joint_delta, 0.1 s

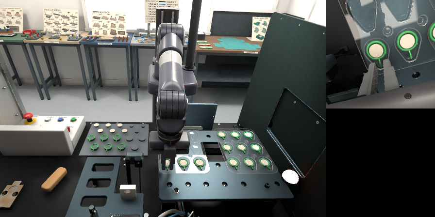R joints 2 73 25 0 81 -3, 730 -22 156, 1 0 -100, -1 100 0, 13. Torso joints 573. Base. Camera 1140 -66 646, -83 4 -56, 3 100 4

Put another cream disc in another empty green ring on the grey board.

R502482523500496498522 B500500500
